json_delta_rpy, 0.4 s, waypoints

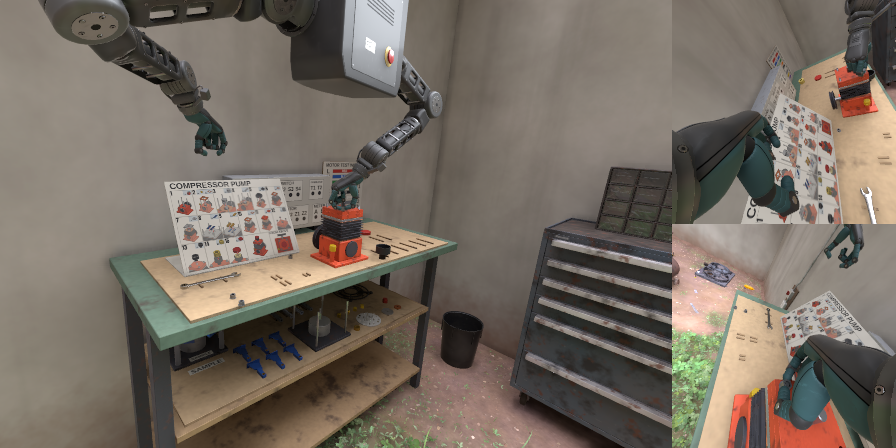R 75 -157 199, 0 2 -100, 68 73 1, 3, tips 17 34 106, 18 58 108, 7 45 63, -10 43 56. L 341 160 362, -1 0 -100, -26 97 0, 30, tips 15 -16 107, 16 -78 108, 6 -44 74, -10 -40 66. Base. Camera -484 791 425, 51 -83 -24, -84 -53 6

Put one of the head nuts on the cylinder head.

{"right": {"position": {"x": -1.2, "y": -1.7, "z": -1.2}, "rotation": {"roll": -0.2, "pitch": 0.3, "yaw": -51.9}, "grip": 0.00, "thumb": {"thumb_x": 0.4, "thumb_y": 5.0, "thumb_z": -2.1}, "index": {"index_x": 1.4, "index_y": -7.2, "index_z": -3.7}, "middle": {"middle_x": 0.0, "middle_y": 0.1, "middle_z": 0.0}, "ring": {"ring_x": 0.0, "ring_y": 0.0, "ring_z": -0.1}}, "left": {"position": {"x": -0.2, "y": 0.2, "z": 0.0}, "thumb": {"thumb_x": -0.3, "thumb_y": 0.1, "thumb_z": 0.0}, "index": {"index_x": 0.1, "index_y": 0.5, "index_z": -0.1}, "middle": {"middle_x": 0.0, "middle_y": -0.2, "middle_z": -0.1}, "ring": {"ring_x": 0.0, "ring_y": -0.4, "ring_z": -0.5}}, "base": {"forward": 0.0, "left": -0.2, "turn_left": 0.0}}
